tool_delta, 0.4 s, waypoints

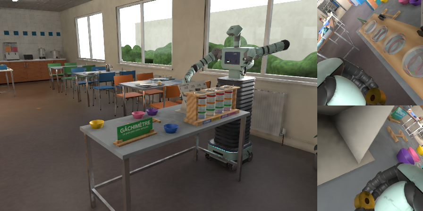R 248 544 2375, -1 100 0, -48 -1 -88, 21, tips 13 23 104, 19 57 105, 3 57 104. L 743 249 2058, 0 100 0, 77 0 64, 21, tips 13 -22 105, 18 -55 105, 3 -56 105. Base. Camera 621, 0 25 97, 100 1 0

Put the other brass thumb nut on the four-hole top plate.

R521480412501500502485t504527489i498481493m500493497 L500500500500500500485t501488497i499507498m501505498 B500500500
